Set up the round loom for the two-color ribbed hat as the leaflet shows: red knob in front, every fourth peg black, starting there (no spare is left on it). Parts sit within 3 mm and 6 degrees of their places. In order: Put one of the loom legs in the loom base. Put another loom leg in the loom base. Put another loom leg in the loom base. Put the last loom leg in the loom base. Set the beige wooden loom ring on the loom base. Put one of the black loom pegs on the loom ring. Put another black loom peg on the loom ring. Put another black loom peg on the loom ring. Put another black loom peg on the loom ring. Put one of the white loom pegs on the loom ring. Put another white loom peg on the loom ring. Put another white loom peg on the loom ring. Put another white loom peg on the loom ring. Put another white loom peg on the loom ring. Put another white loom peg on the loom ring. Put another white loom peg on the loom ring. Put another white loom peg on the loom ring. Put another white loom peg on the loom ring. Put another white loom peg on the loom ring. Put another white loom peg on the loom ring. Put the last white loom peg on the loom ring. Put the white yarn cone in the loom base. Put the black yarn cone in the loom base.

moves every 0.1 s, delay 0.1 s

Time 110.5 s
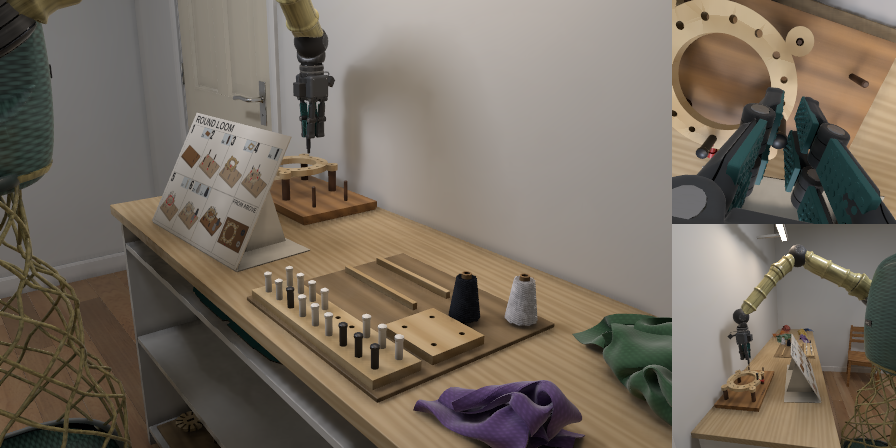C519 R482581674500600500556500417013e448442591

hold
R500500499
R500500498
hold
hold
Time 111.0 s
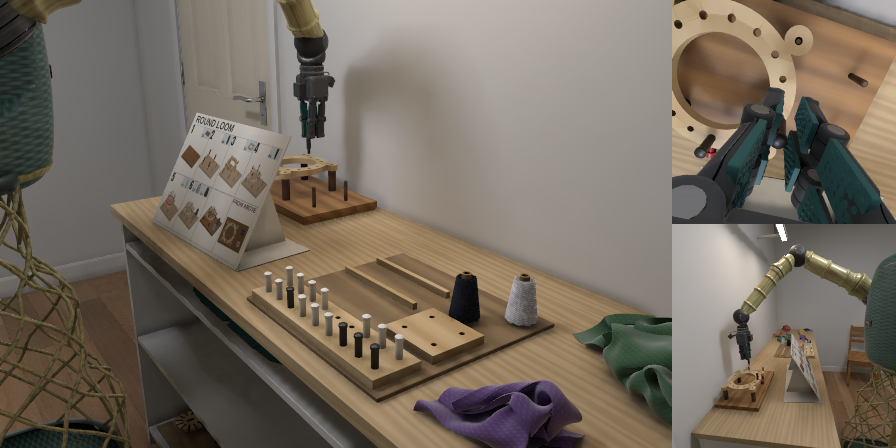C519 R483581673500600500556500417013e448442591

hold
R499511501
R499521501
R500524501
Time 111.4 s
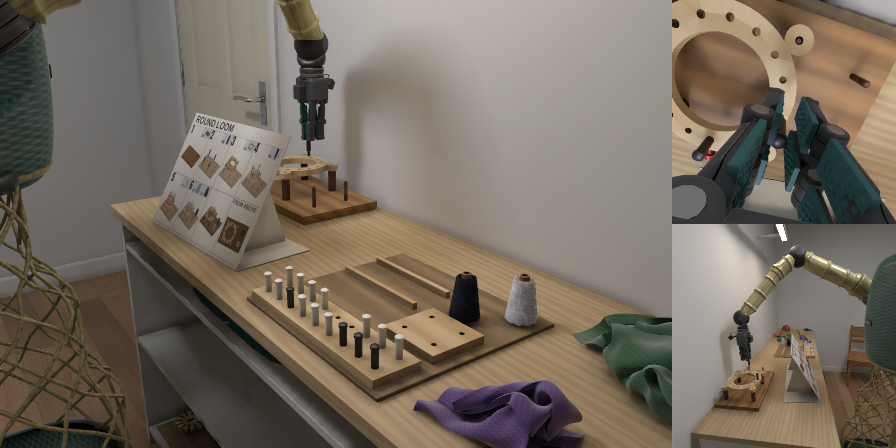C519 R482584673500600500556500417013e449443592

R500520501
R500515500
R499511500
R499509500
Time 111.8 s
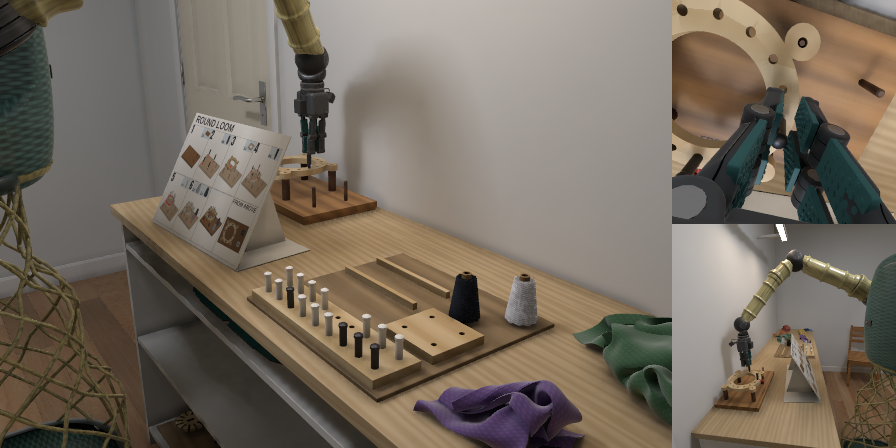C519 R483592673500600500556500417013e450449595

R500508500
hold
hold
R499501500500501499510
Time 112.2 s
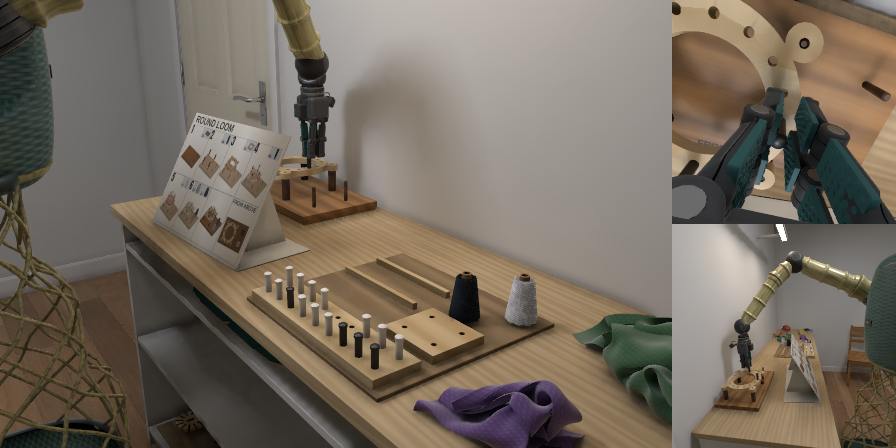C519 R483595673500600500556500417013e450451596

R500501500500501499507
R500501500500500500500
hold
R500498500
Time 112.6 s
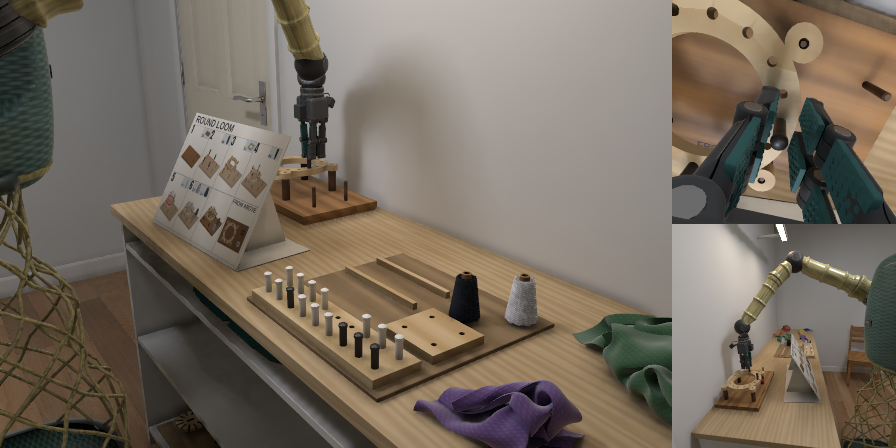C519 R483595673500600500556500417020e450451596

R499490500e501494495
R499479500e499487491
R500464500e495478488
R500453500e493472485
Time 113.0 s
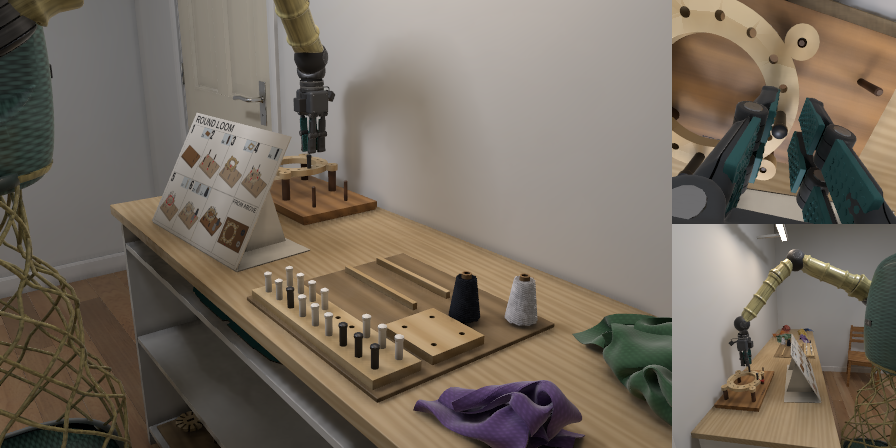C519 R483589673500600500556500417020e450448594

R500447500e492469483
R499447500e491470483
R499447500e491472483
R500447497500501500500
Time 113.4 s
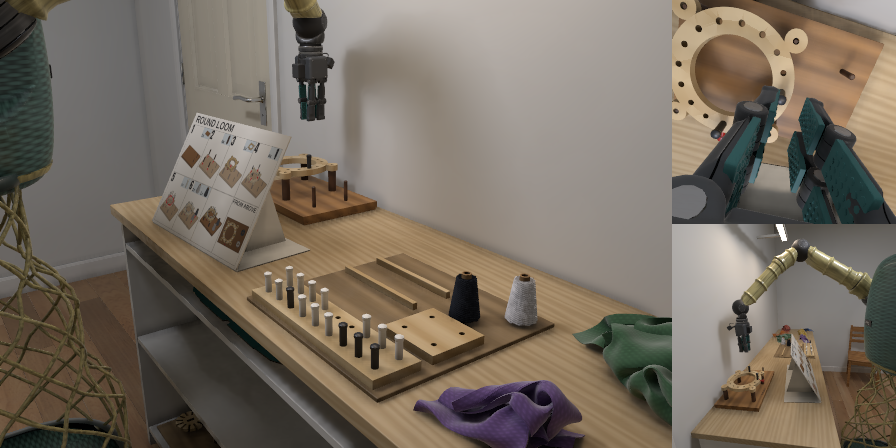C519 R482566673501600500556500417020e446435587

R502452486500505500500
R502460474500510501506
R503479462499515501500
R504496455499517501500
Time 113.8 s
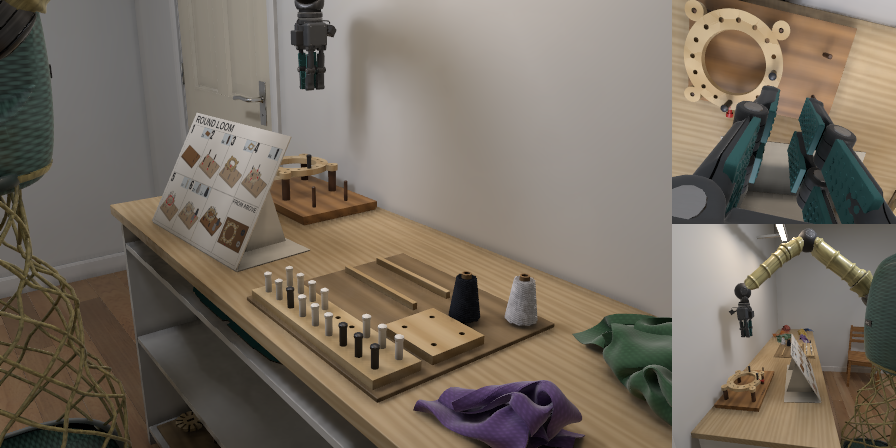C519 R483547665501600501547500412023e441421578

R504508452499518500500e498485477
R504512452500519500500e499488478
R504513452500518500500
R504513453499518500500
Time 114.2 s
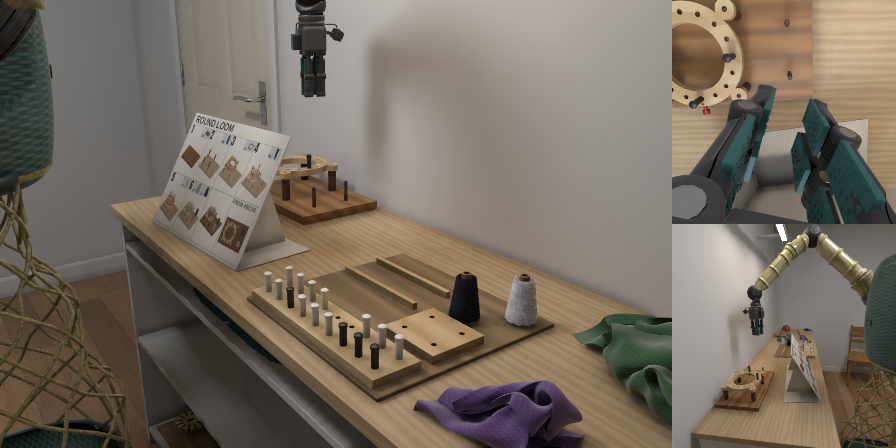C519 R485551644500600501520500402026e439414567

R504513453499518500500
R504514453500518501500
R504513452500518500500
R504513452499518500500e500494486
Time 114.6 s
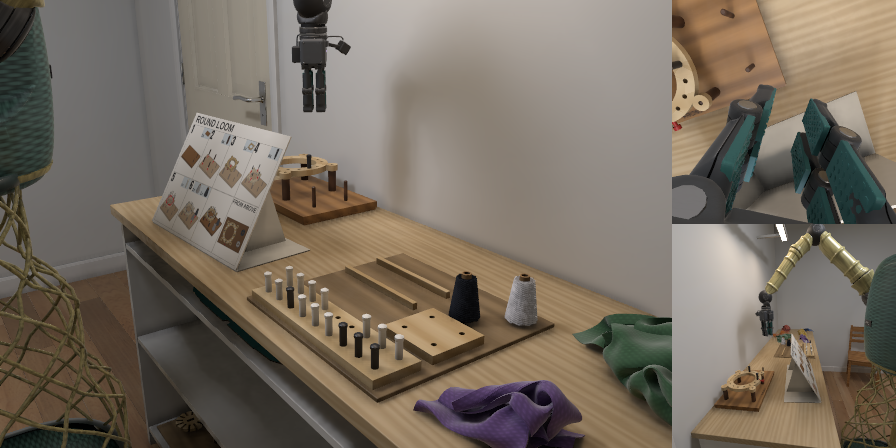C519 R487556623500600501493501400026e438410560

R504513453499518500500
R504513453499518500500
R504514452499518500500
R504513452500518500500
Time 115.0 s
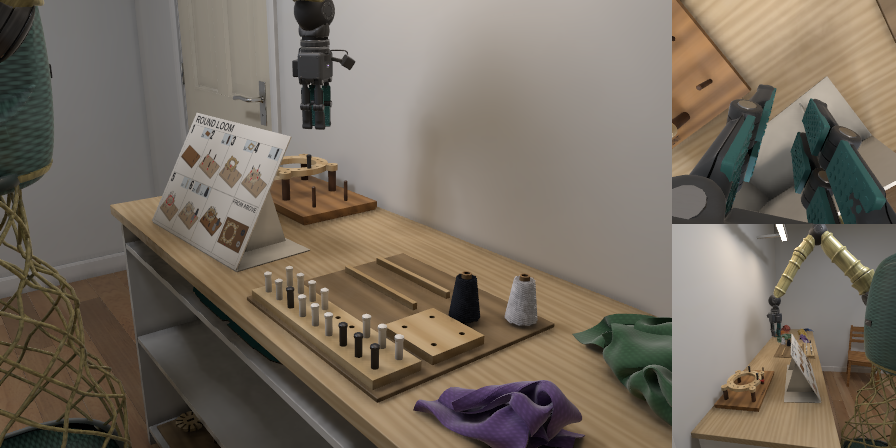C519 R488562602500600500466500406026e438407554

R504513452500519500500
R504513453499519500500
R504513453499518500500e506502485
R504513453499518500500
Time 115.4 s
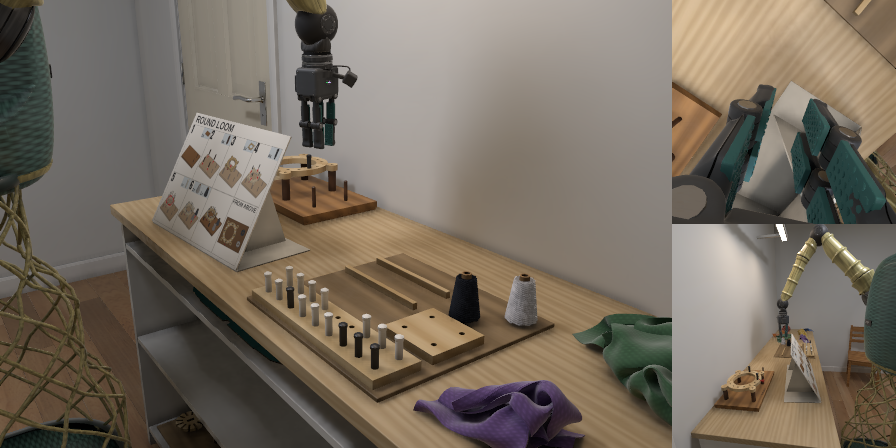C519 R490568581500600500441500420026e439407548

R504513452499518500500
R504513452499518500500
R504513453500518500500
R503513453500518500500
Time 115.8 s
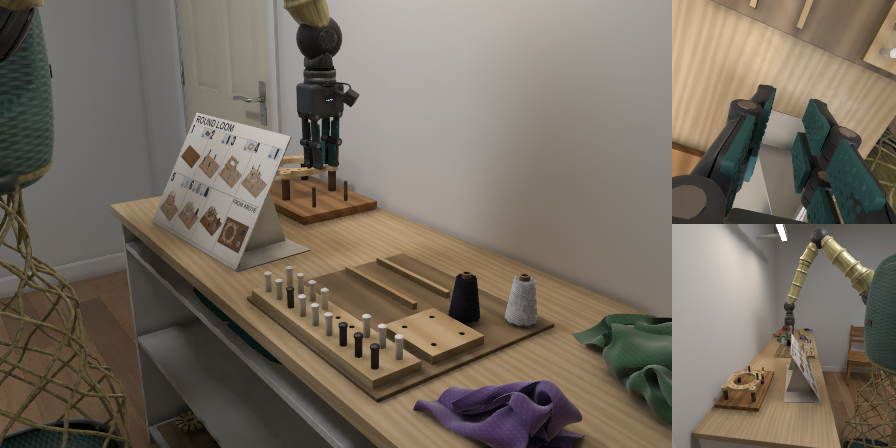C519 R492574560500600500421500439026e443408540

R504513452499518500500
R504513452499518500500
R504514453499518500500e510509477
R504513453499518500500e510510475
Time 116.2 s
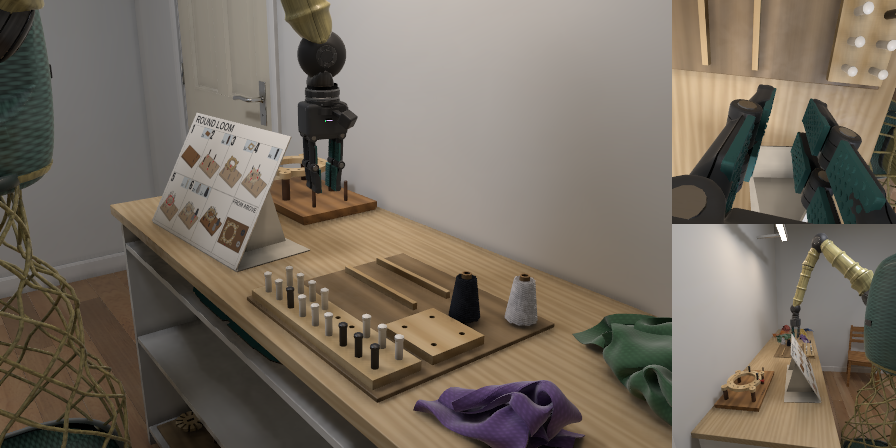C519 R493580539500600500407500463026e447412530

R504513453499518500500
R504513453499518499500
R503513453499518499500
R503512453500518500500
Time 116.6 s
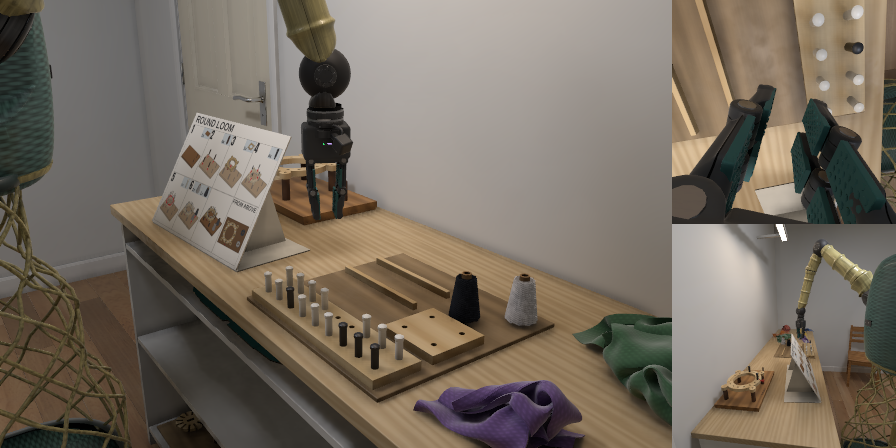C519 R495586518500600500400500490026e451416518

R504512455500517500500
R504512457499516500500
R503512460499516500500
R503510463499515500500
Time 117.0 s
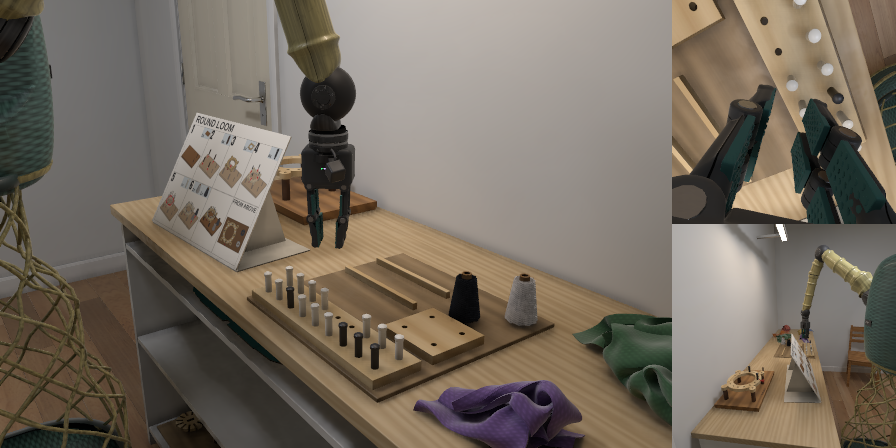C519 R497592498499600500401499516026e454421507

R502509464499514500500
R502509466500513499500e503510477
R502509469500512499500e502510478
R502508472499511500500e502510483
